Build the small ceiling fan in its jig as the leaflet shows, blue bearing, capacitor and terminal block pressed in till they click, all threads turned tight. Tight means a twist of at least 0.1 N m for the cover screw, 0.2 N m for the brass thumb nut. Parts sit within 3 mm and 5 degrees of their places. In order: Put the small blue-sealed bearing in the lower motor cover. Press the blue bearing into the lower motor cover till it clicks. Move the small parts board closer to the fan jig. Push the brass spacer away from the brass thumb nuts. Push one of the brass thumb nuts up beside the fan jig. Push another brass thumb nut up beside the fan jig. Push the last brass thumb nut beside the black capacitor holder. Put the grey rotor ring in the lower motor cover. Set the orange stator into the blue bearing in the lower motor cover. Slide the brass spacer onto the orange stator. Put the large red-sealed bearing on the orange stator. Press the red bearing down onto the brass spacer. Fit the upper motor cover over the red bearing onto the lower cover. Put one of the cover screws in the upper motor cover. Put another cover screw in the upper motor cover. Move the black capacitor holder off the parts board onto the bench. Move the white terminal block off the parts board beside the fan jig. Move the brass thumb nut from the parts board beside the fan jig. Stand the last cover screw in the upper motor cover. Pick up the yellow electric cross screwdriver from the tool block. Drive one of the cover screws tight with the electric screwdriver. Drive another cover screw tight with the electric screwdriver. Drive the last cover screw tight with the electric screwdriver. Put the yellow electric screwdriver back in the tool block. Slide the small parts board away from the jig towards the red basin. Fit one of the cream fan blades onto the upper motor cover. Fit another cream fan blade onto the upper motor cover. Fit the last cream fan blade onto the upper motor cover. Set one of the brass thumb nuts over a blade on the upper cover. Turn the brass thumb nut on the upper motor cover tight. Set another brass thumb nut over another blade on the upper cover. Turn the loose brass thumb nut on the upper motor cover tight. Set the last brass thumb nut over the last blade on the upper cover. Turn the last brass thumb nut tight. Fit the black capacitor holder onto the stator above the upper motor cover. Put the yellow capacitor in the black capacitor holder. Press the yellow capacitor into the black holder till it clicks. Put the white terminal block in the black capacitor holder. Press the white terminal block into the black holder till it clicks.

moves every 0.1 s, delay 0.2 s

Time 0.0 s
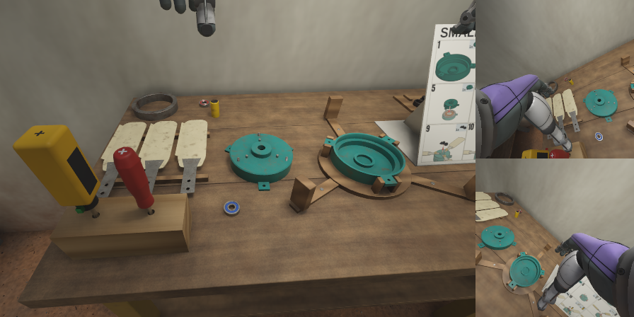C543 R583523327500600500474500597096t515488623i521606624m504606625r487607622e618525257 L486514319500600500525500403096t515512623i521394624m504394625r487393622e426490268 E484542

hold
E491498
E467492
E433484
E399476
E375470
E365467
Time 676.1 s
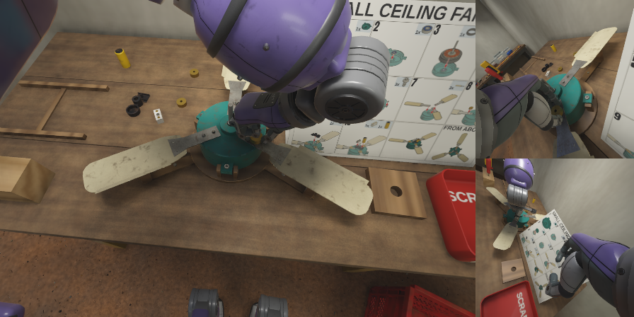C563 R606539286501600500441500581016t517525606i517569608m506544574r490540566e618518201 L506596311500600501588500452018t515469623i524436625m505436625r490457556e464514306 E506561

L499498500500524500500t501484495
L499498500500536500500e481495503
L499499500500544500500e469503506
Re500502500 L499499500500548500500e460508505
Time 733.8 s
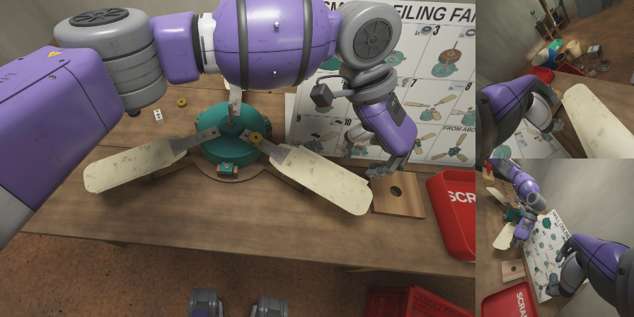C563 R606539287501600500442500581016t517525606i517569608m506544574r490540566e618518201 L552594296500600500420500560033t515477624i524429625m506429625r490460566e462547305 E506561

hold
L500500500
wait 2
L501506501
L502512502
L502514501
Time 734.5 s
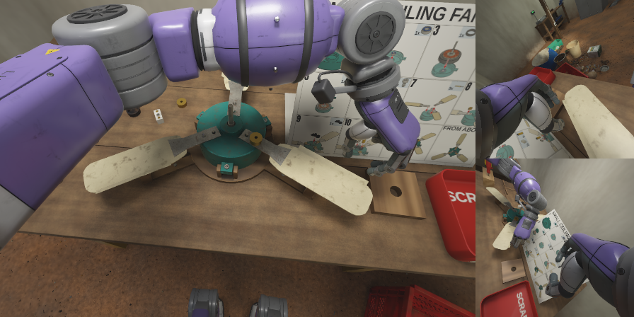C563 R606539287501600500442500581016t517525606i517569608m506544574r490540566e618518201 L552593296500600500420500560033t515477624i524429626m506429625r490460566e462547305 E506561

L500511500
L499506499
L498502498
L497501496
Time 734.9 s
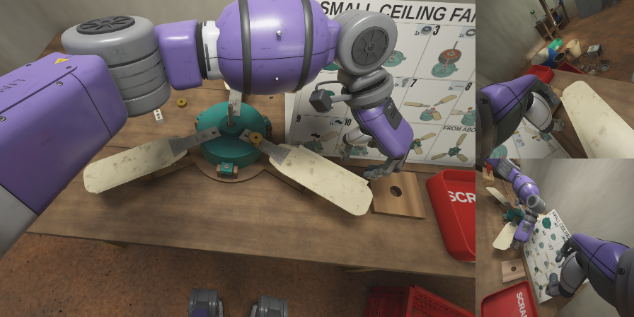C563 R606539287501600500442500581016t517525606i517569608m506544574r490540566e618518201 L553598296500600500420500560033t515477624i524429626m506429625r490460566e463550304 E506561

L497500496e496497502
hold
Li500500499
L500496501
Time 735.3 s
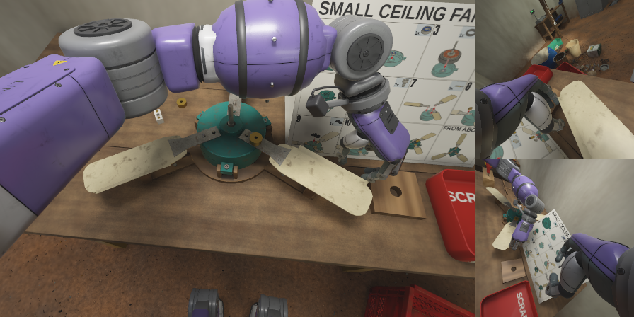C563 R606539287501600500441500581016t517525606i517569608m506544574r490540566e618518201 L552599295500600500420500560033t515477624i523430626m506429625r490460566e461550305 E506561

L501492502
L502487502i501499500
L501486501
L501490500
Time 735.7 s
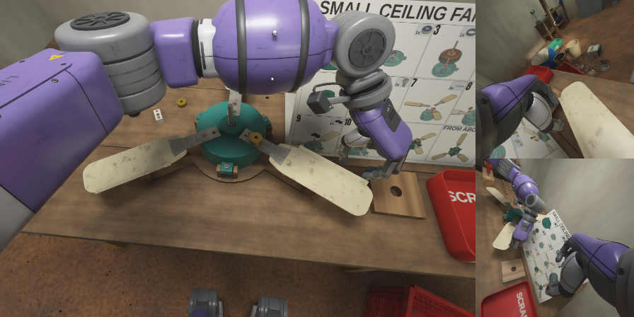C563 R606539287501600500442500581016t517525606i517569608m506544574r490540566e618518201 L552597295500600500420500560033t515477624i523430625m506429625r490460566e462548305 E506561

hold
hold
hold
hold
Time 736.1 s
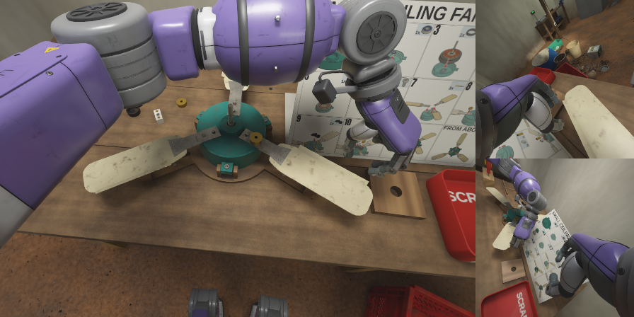C563 R606539287501600500441500581016t517525606i517569608m506544574r490540566e618518201 L553593296500600500420500560033t515477624i524429625m506429625r490460566e462546305 E506561

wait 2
L500506501
L501512502
L501514502500500499500
L500512501
L499507500
L498502498
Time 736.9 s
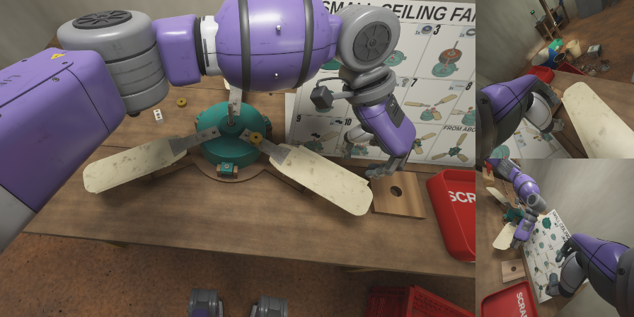C563 R606539286501600500442500581016t517525606i517569608m506544574r490540566e618518201 L553597296501600500420500560033t515477624i524429625m506429625r490460566e462549305 E506561

L498500496
L497500496
hold
L499500499
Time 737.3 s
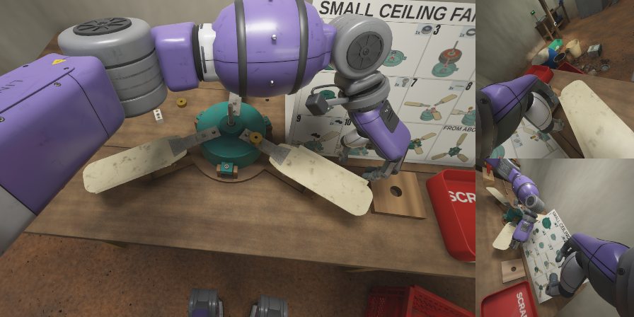C563 R606539287501600500441500581016t517525606i517569608m506544574r490540566e618518201 L552599295501600500420501560033t515477624i524429625m506429625r490460566e461550305 E506561

L501496501i500500501
L502492502
L501487502
L501486501
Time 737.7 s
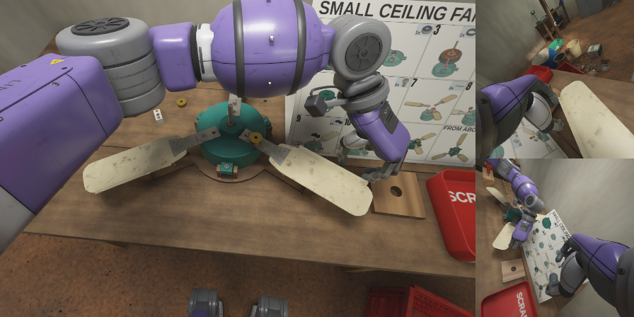C563 R606539286501600500442500581016t517525606i517569608m506544574r490540566e618518201 L552598295501600500420501560034t515477624i524429625m506429625r490460566e461550305 E506561

L500490501
hold
hold
hold
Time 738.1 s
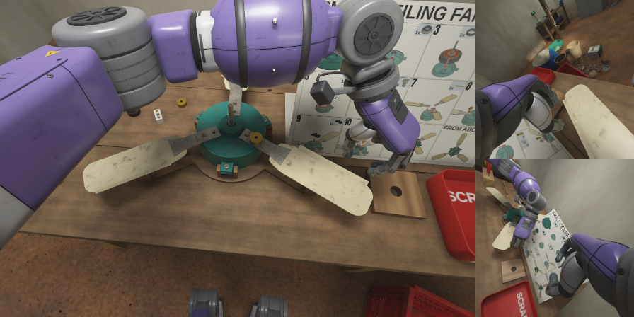C563 R606539287501600500442500581016t517525606i517569608m506544574r490540566e618518201 L552593296501600500420501560033t515477624i524429626m506429625r490460566e462547305 E506561

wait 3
L499491500500499500500t500499500i500503499m500501499e499492502
L497484501500497500500t500493499i500506499m500504499r500500499e495487504
L493485502500491500500t500499500i500502500m500501500r500500501
L487493504500484500500t500492498i500503499m500504499r500500499
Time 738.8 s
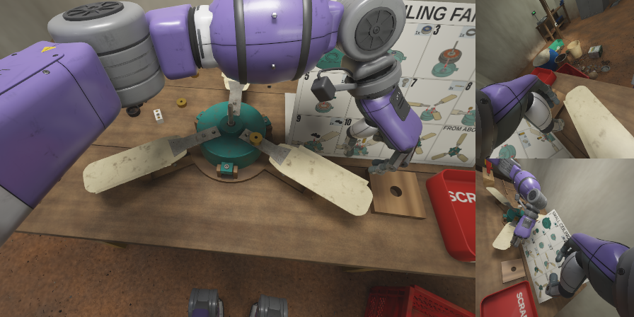C563 R606539287501600500441500581016t517525606i517569608m506544574r490540566e618518201 L552591296501600500419501559032t515477624i524431625m506430625r490460566e461546306 E506561

L482497506500478500500t500502501i500497500m500499501r500500501
L479499507500474500500
L477499507500471500500m500498501
L475498508500468500500
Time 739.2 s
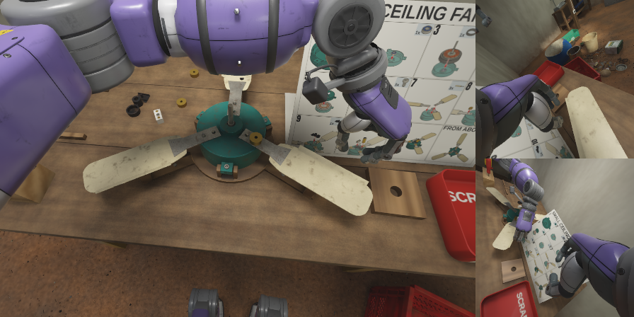C563 R606539287501600500441500581016t517525606i517569608m506544574r490540566e618518201 L546588298501600501407501537026t515473624i524432625m506432625r490460566e453542307 E506561

L474498508499467500500
L474498508499467500500
L474499508499466500500
L474498509500466500500e481499496
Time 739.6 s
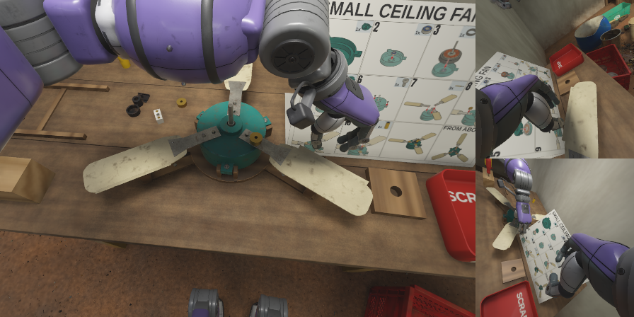C563 R606539287501600500441500581016t517525606i517569608m506544574r490540566e618518201 L536587301501600501400501493030t515475625i524431625m506431626r490460566e439540308 E506561

L475498508500467500500e486500497
L473498509500466501500e490502497
L473499508499466501500e493504498
L474498509500466500500e495501499
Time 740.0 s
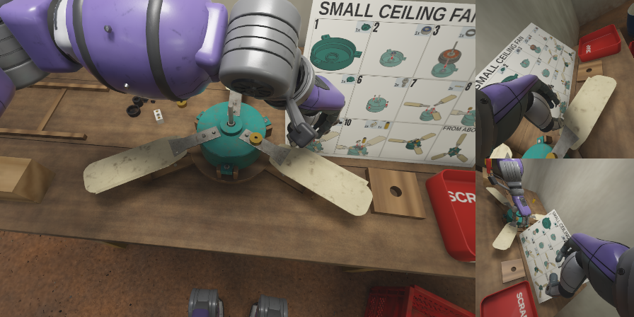C563 R606539287501600500441500581016t517525606i517569608m506544574r490540566e618518201 L525586305501600501415501447030t515475625i524431625m506431626r490460566e430540306 E506561

L475499508500466500500
L475498508500467501500
L477499507500470501500
L480501506500474501500
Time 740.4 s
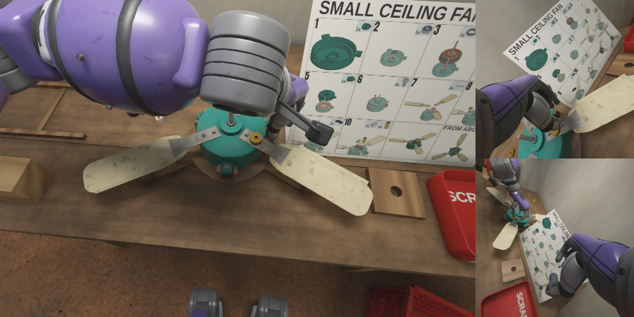C563 R606539286501600500442500581016t517525606i517569608m506544574r490540566e618518201 L514586309501600500450501413030t515475625i524430625m506431626r490460566e428541305 E506561

L485509505499481501500
L490517503499488500500
L495522501500494500500e500510497
L498522500e500509497
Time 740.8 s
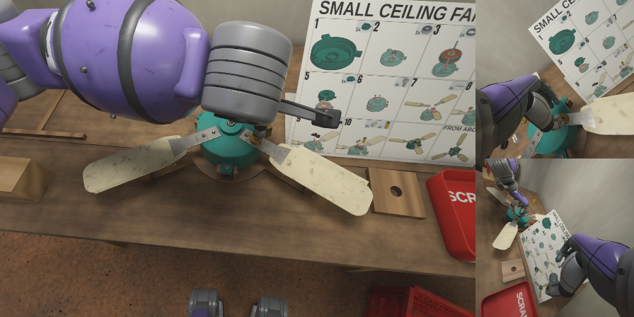C563 R606539286501600500442500581016t517525606i517569608m506544574r490540566e618518201 L507587311500600500481500402030t515475625i524430625m506431626r490460566e428544305 E506561

L500517500500500501500e501507498
L500512500e500505499
L501506500500500500500
hold
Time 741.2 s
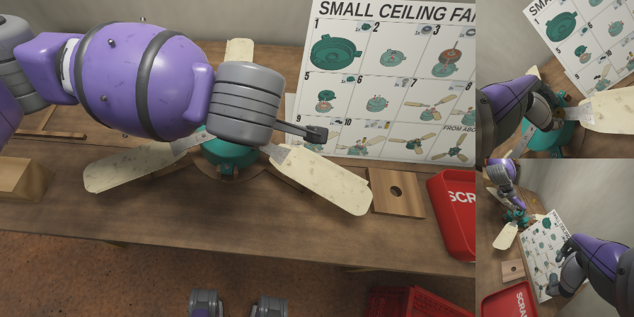C563 R606539287501600500441500581016t517525606i517569608m506544574r490540566e618518201 L506596311499600500484500401030t515475625i524430625m506431626r490460566e428548304 E506561

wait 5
L499501500t500494500i500505500m500506500
Li500510500
L499501500500503500500t500494500i500504500m500506500
L500500500500506500500t500499500
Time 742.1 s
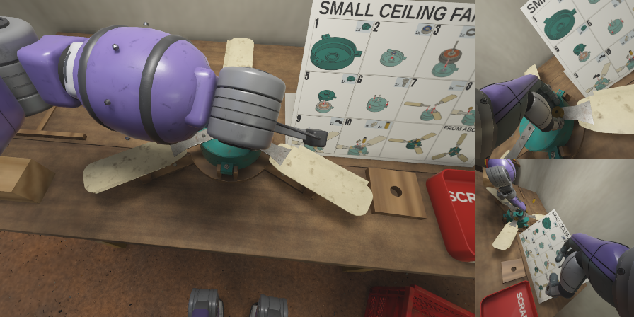C563 R606539287501600500442500581016t517525606i517569608m506544574r490540566e618518201 L506597311500600500484500401028t515474625i524431625m506432626r490460566e428549304 E506561

L500500500500511500500t501488496i499505498m500506497r500500499
L500500500500515500500t502477492i498511497m499510495r500500497
L499500500500521500500t502476491i498511496m499510495
L500500500500525499500t501479493r500500497e476490493
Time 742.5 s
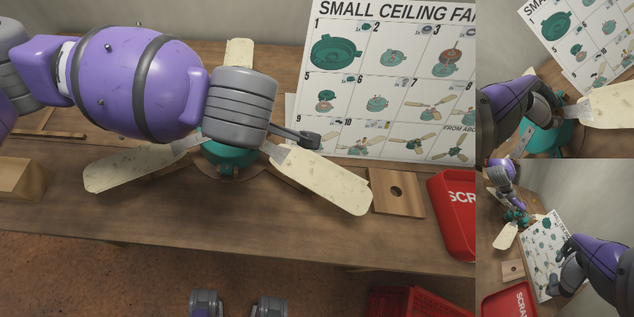C563 R606539287501600500441500581016t517525606i517569608m506544574r490540566e618518201 L506597311500600500476500403020t515471625i524435625m507436626r490460566e425548303 E506561

L500499500500527499500i499511496r500500497
L500499500500527500500t498476491i499513496m500510496r500500497
L500499500500528500500t497474489i499515495m500511495r500500497
L501499500500528500500t495472488i498516495m500511495r500500497e484486495
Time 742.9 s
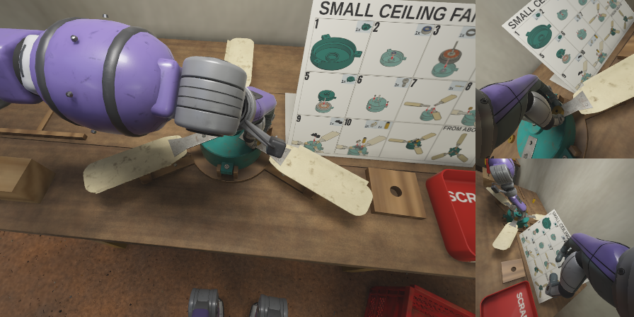C563 R606539287501600500442500581016t517525606i517569608m506544574r490540566e618518201 L505597311500600500446500416017t519469624i523436625m505438624r490460562e417545301 E506561

L501500499499529500500i498517494m501511495
L501500499499528500500t492473488r500499498
L501500499499528500500t490473489r500499498
L501499498500528500500
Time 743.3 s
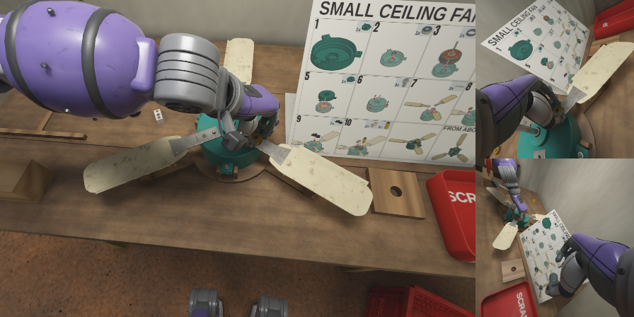C563 R606539287501600500442500581016t517525606i517569608m506544574r490540566e618518201 L505597312499600500417500444015t523467624i524435625m504440624r490460559e410540299 E506561

L501499498500529500500t486474489m501509496r500499499
L501499497499528500500
L502499496499525499500e506494504
L502499495499519499500t498474489i496522493r500499499
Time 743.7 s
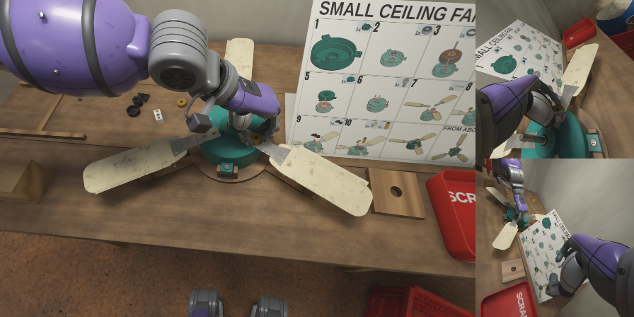C563 R606539287501600500442500581016t517525606i517569608m506544574r490540566e618518201 L505597312499600501402500479014t522467624i525434625m505441624r490459557e409535299 E506561

L502500495499512500500
Lt507477490i496519494m500507496
L500502494t508483494i497517495m500505498
Lt507486495i497515496m500503499
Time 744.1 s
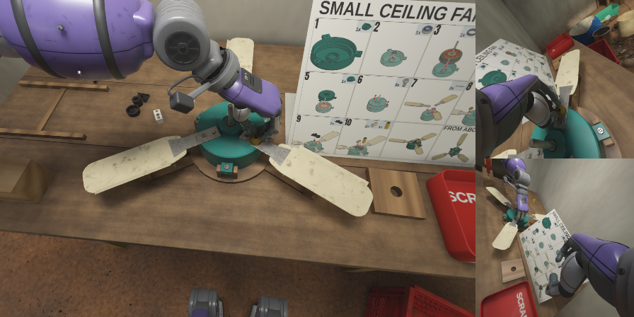C563 R606539286501600500442500581016t517525606i517569608m506544574r490540566e618518201 L505596313501600501400501505002t509458621i525435626m505446622r490457556e410533300 E506561

Lt507488496i498514496m500502500
Lt506492498i498512497m501500501
Lt505496499i499508498m501499501
L499502494498499501500t502498499i500503499m500499500
L499502494498495501500t499500500i500499500
L499502494499486501500t499501500i500499500m500498500
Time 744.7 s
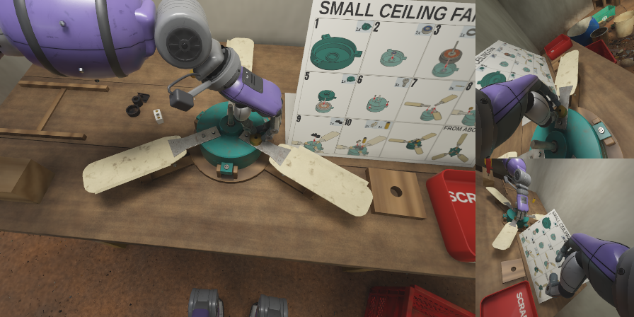C563 R606539286501600500441500581016t517525606i517569608m506544574r490540566e618518201 L506596313501600501400501506002t510459622i524435626m506448622r490457555e411533300 E506561

L499502494499476501500t500502500i499498500m500498500
L499503493499466501500t500504500i499498500m500497500e494515495
L499503494499458501500t501510501i500495499m500493500r500501502
L500503495499453500500t504517503i500495500m501487502r500501505
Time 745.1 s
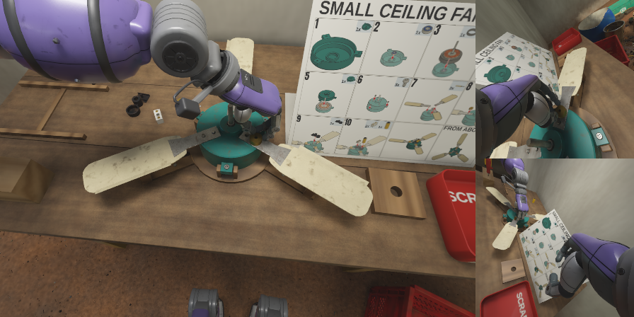C563 R606539286501600500441500581016t517525606i517569608m506544574r490540566e618518201 L505596313500600501401500487004t509458621i524433626m505445623r490457555e409533299 E506561

L501502496499451499500t507519503i500498499m501486502r500501505
L502500499500450499500t508516502i500501499m502488502r500501505
L501499501501452499500t503499501i500505499m501497501r500501506e536517512
L501500500501457500500t500491501i500509500m500509501r500501505
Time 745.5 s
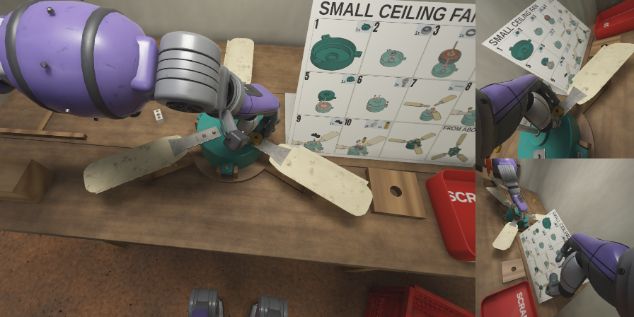C563 R606539287501600500442500581016t517525606i517569608m506544574r490540566e618518201 L505597311499600500427499432029t513474623i524428626m506432624r490458560e412542300 E506561

L500500500501466500500t499487500i500510500m500511500
L500500500501481500500t499494500i500504500m500507500
L499501500500495500500t500499500m500501500
L499502500500502500500t501489497i499506498m500505498r500500499
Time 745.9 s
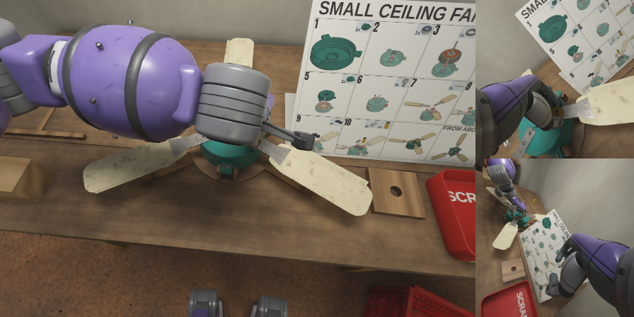C563 R606539287501600500442500581016t517525606i517569608m506544574r490540566e618518201 L506596311500600500477500403021t515471625i524436626m506435626r490460566e425549303 E506561

L499502500500504501500t503478492i498512496m499511495r500500497
L500501500500508501500t503469487i497516494m499515493
L500501500500514500500t503471488i497516494r500500497e487492498
L499501501500520500500i497517494r500500497
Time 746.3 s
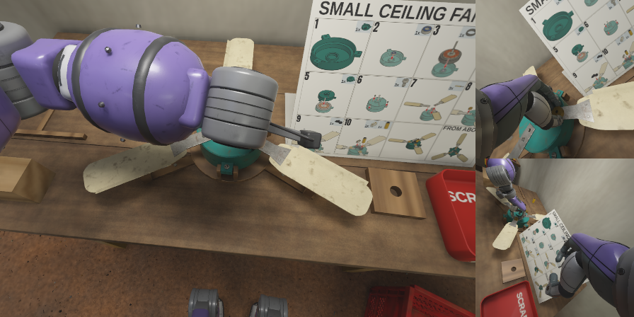C563 R606539287501600500441500581016t517525606i517569608m506544574r490540566e618518201 L506597311500600500479500402018t516469624i524437625m506437625r490460565e426549303 E506561

L500501501500525500500
L500501500500527500500t499471488r500500497
L500500500500527499500
L501500499500528499500t494471488i498519493m500510495r500499497e480487493
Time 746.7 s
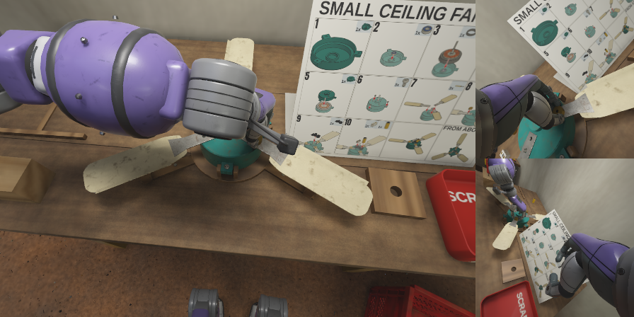C563 R606539287501600500441500581016t517525606i517569608m506544574r490540566e618518201 L505597312499600500455500411016t520469624i523436625m505439624r490460561e419546302 E506561

L501501499500529500500
L502501498500529500500t493472488m501509496r500499498
L502501498499529500500
L502501498499529500500t491472488i496521493m501507497r500499499
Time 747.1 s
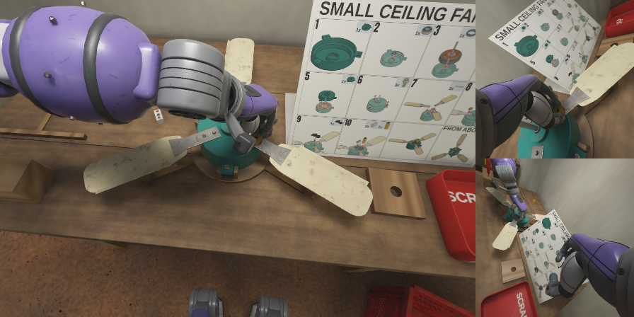C563 R606539287501600500442500581016t517525606i517569608m506544574r490540566e618518201 L505597312500600500425500434015t522468624i525435626m504441624r490459558e411541299 E506561

L502500497499529500500
L503500496499529499500t495474489i496523492m501504498r499499499
L502502495499528500500t507482492i497520493m500506497
L501502494499525500500t509487496i497518495m500504498e505495504
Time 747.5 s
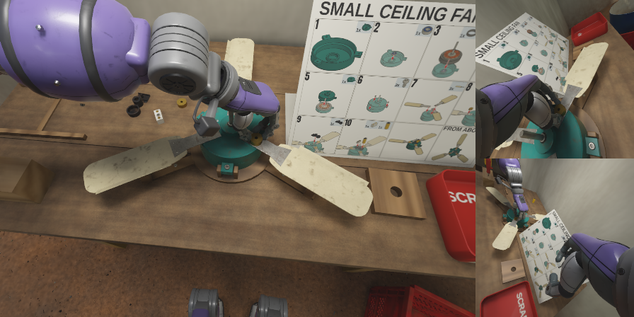C563 R606540287501600500442500581016t517525606i517569608m506544574r490540566e618518201 L505596313500600501405500469004t510459621i525434626m505446622r490458556e409536298 E506561

L500502494499520500500t508490497i497515495m500502499e505498503
L500503494499512500500t507493498i497513496m501500500e504501502
L499503494499506500500t507497499i498511497m501498501
Lt506499500i499508498m501496502
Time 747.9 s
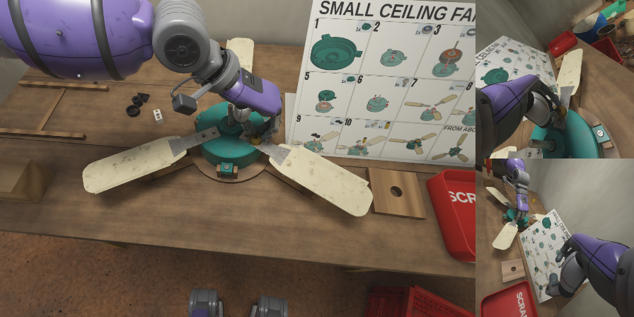C563 R606539286501600500442500581016t517525606i517569608m506544574r490540566e618518201 L506596313501600501400501502002t510459621i525436626m505447622r489457556e410534300 E506561

Lt505501501i499507498m500495502
Lt505502502r501500501
Lt505503502i499506499m500494503r501501502
L499504494t504502501i499505499m501496502r500501502
Lt501501500i500502500m500499501r499500500
Lt500500499i500500499m500500499r499499498
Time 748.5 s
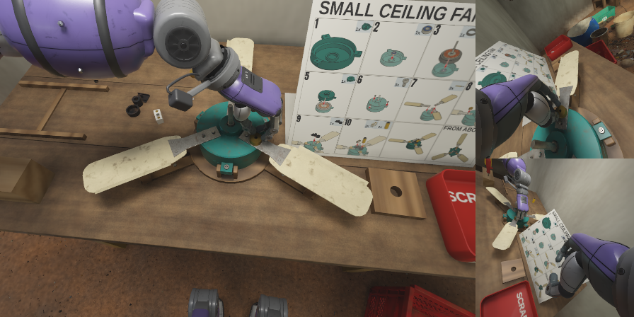C563 R606539286501600500442500581016t517525606i517569608m506544574r490540566e618518201 L506596313502600502400501506004t511460622i524436627m506446622r490458557e410534300 E506561

Lt500501500i500499500m500499500
Lt500502500i500498500m500498500
Lt500504501i500498500m500497501
Lt501508501i500495499m500492501r500501501
Lt503517503i500493499m501483503r501501505
Lt505521503i500496499m502479503r501502508
Lt505517503i500499500m502478505r501502507
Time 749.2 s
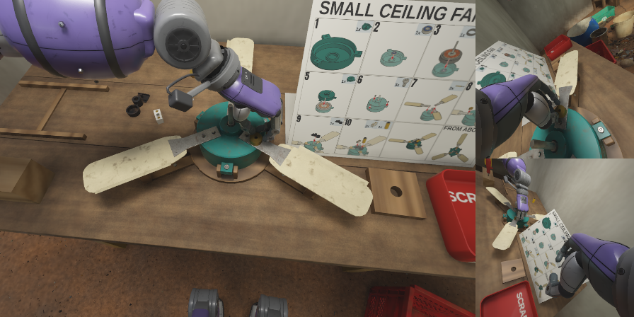C563 R606539286501600500441500581016t517525606i517569608m506544574r490540566e618518201 L505596313501600501400501506009t511461621i524431626m505445621r489458556e410534300 E506561

Lt502505501i499501500m501495502r500501505
Lt500498500m500503501r500500503
Li500501500r500500502
L500495500500500501500i500501500
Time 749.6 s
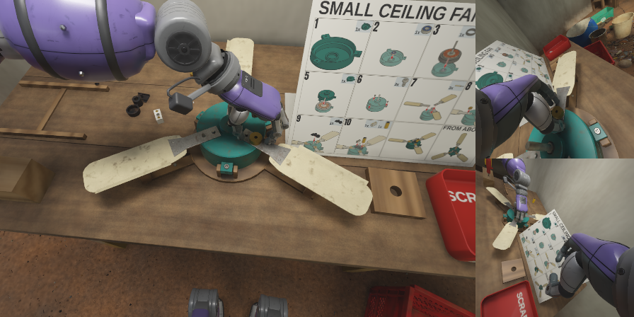C563 R606539287501600500441500581016t517525606i517569608m506544574r490540566e618518201 L505597312501600500400501507039t516480625i524428626m507425626r490460564e410534300 E506561

L500489500
L500485500
L499486500
L500491500
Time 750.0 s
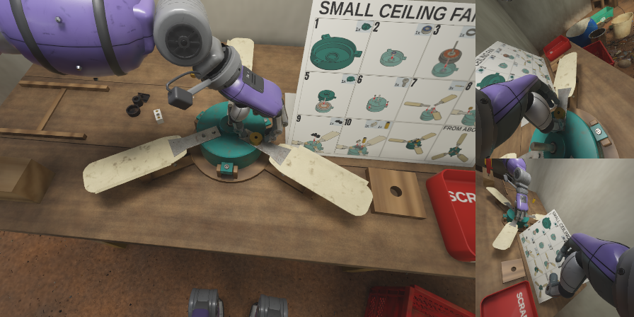C563 R606539287501600500442500581016t517525606i517569608m506544574r490540566e618518201 L505594312500600500400500507033t515477624i524429625m507429626r490460566e411533300 E506561

hold
hold
hold
L499508500i500501500m500501500
L499514500499500499500t500493499i500504499m500504499r500500499
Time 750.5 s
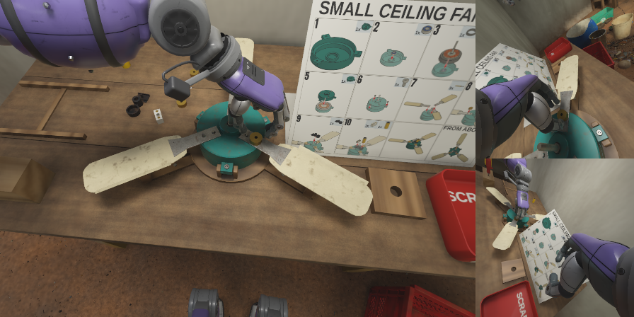C563 R606539287501600500442500581016t517525606i517569608m506544574r490540566e618518201 L505591312500600500400500507033t515477624i524429625m507429626r490460566e410531300 E506561

L500516500t500499500i500501500m500502500r500500501
L500511500t500494499i500504499m500504499r500500499
L500506500t500502500i500499500m500499500r500500501
L500502500
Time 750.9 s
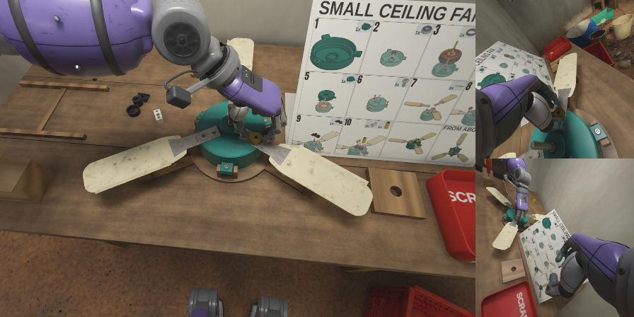C563 R606539287501600500441500581016t517525606i517569608m506544574r490540566e618518201 L505595312501600499400501507027t515474624i524432625m507431625r490460565e410534300 E506561

Lt500503501
hold
hold
hold
